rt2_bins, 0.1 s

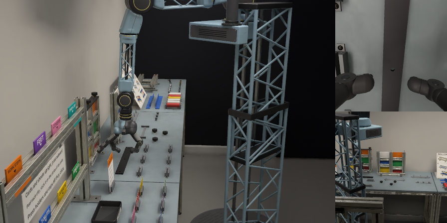R 327 516 825, 2 3 -100, 72 69 3, 47, tips 0 -36 158, 30 125 157, 0 34 160, -30 125 157. Base. Camera -1246 1717 1621, 70 -66 -28, -69 -73 1

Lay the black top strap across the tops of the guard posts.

0 129 129 121 128 128 128 176 128 128 128 128 128 128 128 128 128 128 128 128 128 128 128
